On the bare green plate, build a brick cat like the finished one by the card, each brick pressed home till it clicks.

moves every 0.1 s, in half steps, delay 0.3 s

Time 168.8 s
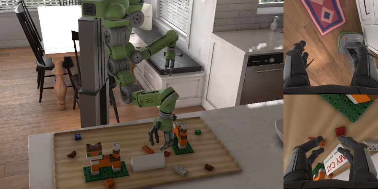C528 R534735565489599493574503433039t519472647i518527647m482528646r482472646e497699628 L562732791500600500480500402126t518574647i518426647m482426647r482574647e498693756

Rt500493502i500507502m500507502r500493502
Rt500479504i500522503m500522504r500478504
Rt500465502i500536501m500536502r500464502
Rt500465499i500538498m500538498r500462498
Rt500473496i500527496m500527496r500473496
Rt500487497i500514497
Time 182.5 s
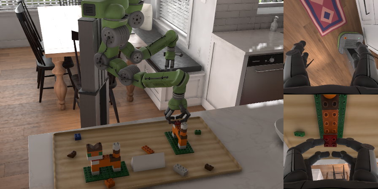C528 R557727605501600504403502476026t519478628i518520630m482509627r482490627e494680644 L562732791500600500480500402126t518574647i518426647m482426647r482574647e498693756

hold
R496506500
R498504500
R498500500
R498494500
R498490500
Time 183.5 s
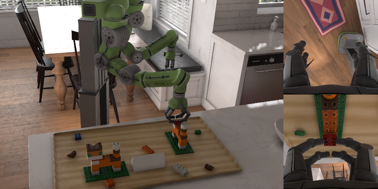C528 R557725604500600506403501476025t519478631i518519631m482509627r482490627e495679644 L562732791500600500480500402126t518574647i518426647m482426647r482574647e498693756

R498498500
Re506508496
hold
hold
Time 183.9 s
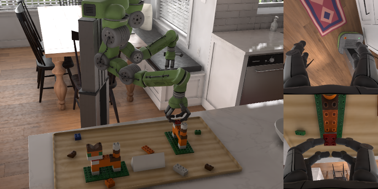C528 R557724605500600506403501476025t519478631i518519631m482509627r482490627e495678644 L562732791500600500480500402126t518574647i518426647m482426647r482574647e498693756

R496502500502500504500
R496504500502498506500
R498506500
R498508500
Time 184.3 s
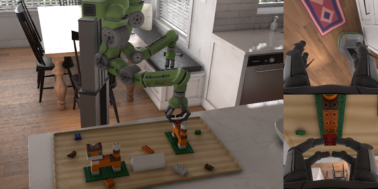C528 R557724605500600506403501476025t519478630i518520631m482509627r482490627e495679643 L562732791500600500480500402126t518574647i518426647m482426647r482574647e498693756

R498510500
R496516500
R496522500502500500500
R496526500
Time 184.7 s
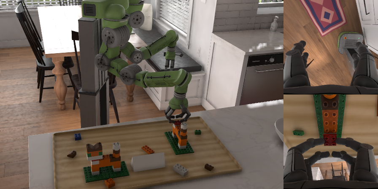C528 R557726604497600507403499475025t519478630i518520631m482509627r482490627e496678643 L562732791500600500480500402126t518574647i518426647m482426647r482574647e498693756

Rt500506499
hold
hold
R496516500
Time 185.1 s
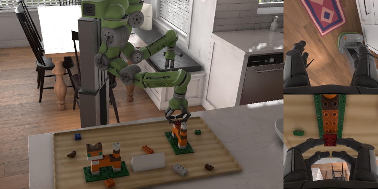C528 R557726605498600506403500475026t519478628i518520629m482509627r482490627e496679643 L562732791500600500480500402126t518574647i518426647m482426647r482574647e498693756

R496510500
R496508500
hold
hold
R498508500
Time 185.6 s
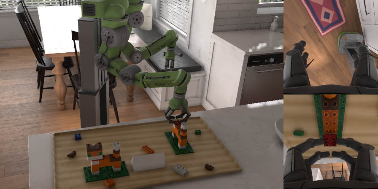C528 R557726605498600506403499475026t519478629i518520629m482509627r482490627e496679643 L562732791500600500480500402126t518574647i518426647m482426647r482574647e498693756

R498506500
R498500500
R498494500
R498490500
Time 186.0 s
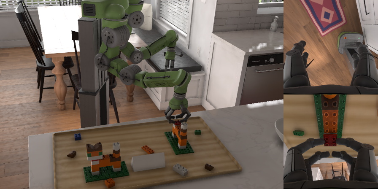C528 R557726605498600506403499475026t519479630i518520630m482509627r482490627e496679643 L562732791500600500480500402126t518574647i518426647m482426647r482574647e498693756

R498490500i500489495
hold
R496496500
hold
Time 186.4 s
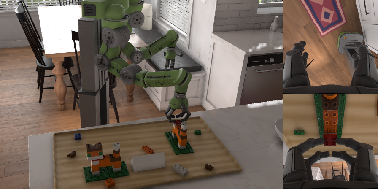C528 R557725604497600507403499475025t519478631i518519631m482509627r482490627e496678643 L563732791500600500480500402126t518574647i518426647m482426647r482574647e498693756

hold
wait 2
R496504502498500496500
R494506502496498494500
R494508502
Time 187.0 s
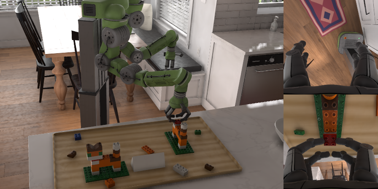C528 R557724604497600507403499475025t519478631i518519631m482509627r482490627e496677643 L562732791500600500480500402126t518574647i518426647m482426647r482574647e498693756

R498508502
R498512500500500498500
R500516500
R498520500
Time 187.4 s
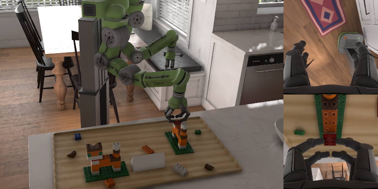C528 R556725605499600505403501475025t519478631i518519631m482509627r482490627e494679644 L562732791500600500480500402126t518574647i518426647m482426647r482574647e498693756

R498520500
R498520500
Ri500490497
hold
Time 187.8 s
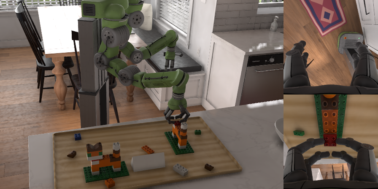C528 R556727605501600505403502475026t519478630i518520630m482509627r482490627e494681644 L562732791500600500480500402126t518574647i518426647m482426647r482574647e498693756

hold
R498510500
R498504500
R498504500
R498504500
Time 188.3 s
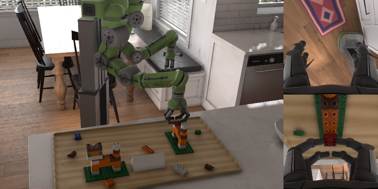C528 R556727605501600504403502475026t519478630i518520629m482509627r482490627e494681644 L562732791500600500480500402126t518574647i518426647m482426647r482574647e498693756

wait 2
R498502500t500503499i500495499
R500500500t500500499i500499500
R500498500t500499500i500501500m500501500r500499500
Rt500498500i500502500m500502500r500498500
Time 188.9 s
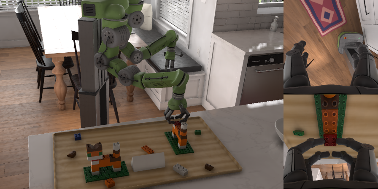C528 R556727605501600505403502475026t519479630i518520630m482509627r482490627e494681644 L562732791500600500480500402126t518574647i518426647m482426647r482574647e498693756

Rt500497500i500503500m500503500r500497500
R498498502t500496500i500503500m500504500r500496500
R496496502t500493500i500509500m500514502r500487502
R496494500t500490503i500513506m500519504r500482504
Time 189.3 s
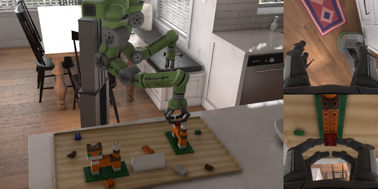C528 R557727605500600505403502475028t519477630i518521630m482510627r482488627e494680644 L562732791500600500480500402126t518574647i518426647m482426647r482574647e498693756

R498494500t500492504i500512507m500519506r500482506
R498492500i500506504
R498490500i500501499r500494503
R498490500
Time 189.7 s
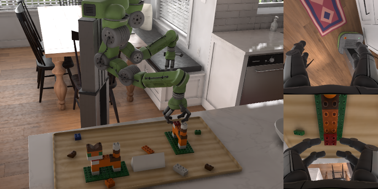C528 R556726605500600505403502475047t519468632i518531633m482525630r482475630e494680644 L562732791500600500480500402126t518574647i518426647m482426647r482574647e498693756

hold
hold
hold
hold
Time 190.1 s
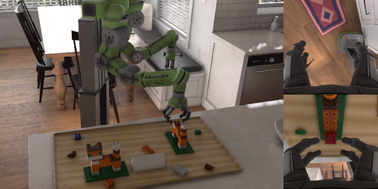C528 R556724605500600505403502475053t519466634i518534634m482534633r482466634e494679644 L562732791500600500480500402126t518574647i518426647m482426647r482574647e498693756

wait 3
Rt499498502i500502502m500502502r500498502
Rt499490508i500510508m500511509r500489508
Rt500475513i500524513m500525513r500475513
Rt500469511i500533511m500534511r500466511
Rt500472505i500528505m500528505r500472505
Rt500484500i500516500m500516500r500484500
